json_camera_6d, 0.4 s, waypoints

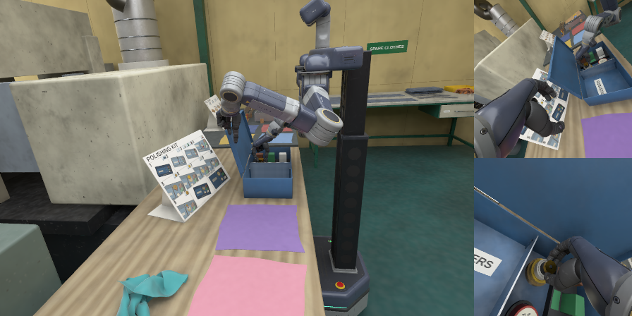R 126 4 1431, 7 93 35, -97 -2 25, 21, tips 15 26 124, 24 63 125, 6 61 126, -10 42 56, -21 41 51. L -12 -83 982, 4 86 51, 20 49 -85, 55, tips 15 -12 124, 24 -82 125, 6 -82 125, -10 -40 66, -21 -40 60. Base. Camera 603, -8 -93 -35
{"right": {"position": [0.126, 0.004, 1.431], "rotation": [-0.241, 0.356, -0.903, -0.968, -0.022, 0.250], "gripper": 0.021, "thumb": [0.015, 0.026, 0.124], "index": [0.024, 0.063, 0.125], "middle": [0.006, 0.061, 0.126], "ring": [-0.010, 0.042, 0.056], "little": [-0.021, 0.041, 0.051]}, "left": {"position": [-0.012, -0.083, 0.982], "rotation": [0.979, -0.136, 0.151, 0.199, 0.492, -0.847], "gripper": 0.055, "thumb": [0.015, -0.012, 0.124], "index": [0.024, -0.082, 0.125], "middle": [0.006, -0.082, 0.125], "ring": [-0.010, -0.040, 0.066], "little": [-0.021, -0.040, 0.060]}, "base": [0.000, 0.000, 0.000]}

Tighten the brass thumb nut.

{"right": {"position": [0.128, 0.005, 1.430], "rotation": [-0.526, 0.336, -0.781, -0.847, -0.126, 0.517], "gripper": 0.006, "thumb": [0.017, 0.040, 0.121], "index": [0.023, 0.055, 0.123], "middle": [0.006, 0.054, 0.123], "ring": [-0.010, 0.042, 0.056], "little": [-0.021, 0.040, 0.052]}, "left": {"position": [-0.012, -0.083, 0.982], "rotation": [0.978, -0.142, 0.150, 0.201, 0.486, -0.850], "gripper": 0.055, "thumb": [0.015, -0.011, 0.125], "index": [0.024, -0.082, 0.125], "middle": [0.006, -0.081, 0.125], "ring": [-0.010, -0.040, 0.066], "little": [-0.021, -0.039, 0.060]}, "base": [0.000, 0.000, 0.000]}
